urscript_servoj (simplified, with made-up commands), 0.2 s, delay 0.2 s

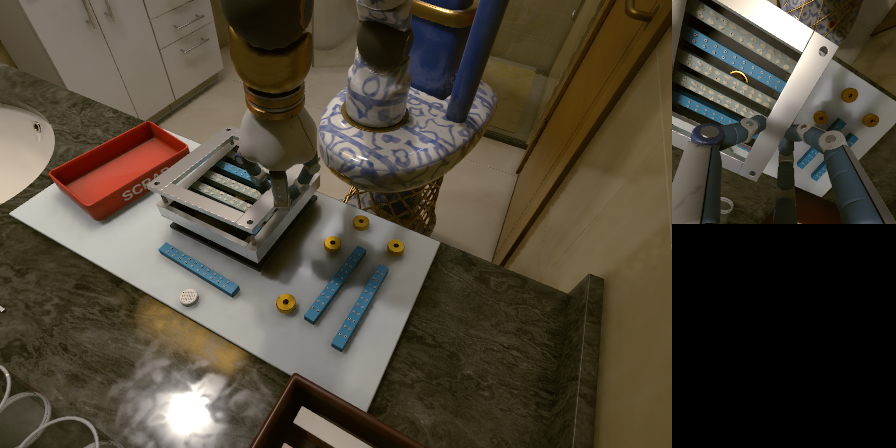R joints -12 20 10 91 -6 73 -78, 486 141 111, -5 -6 -100, -20 98 -5, 13, tips 0 -30 145, 6 5 144, -3 5 144. Torso joints 400. Camera 722 414 481, -51 -39 -77, -65 76 4
servoj([-0.2064, 0.3572, 0.1790, 1.5861, -0.1092, 1.2737, -1.3633])
rq_move(231)
set_thumb([0.000, -0.030, 0.145])
set_index([0.006, 0.005, 0.144])
set_middle([-0.003, 0.005, 0.144])
set_torso([0.400])

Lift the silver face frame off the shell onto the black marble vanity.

servoj([-0.2132, 0.3511, 0.1793, 1.5576, -0.1192, 1.3109, -1.3562])
rq_move(187)
set_thumb([0.000, 0.007, 0.123])
set_index([-0.031, -0.017, 0.102])
set_middle([0.034, -0.019, 0.099])
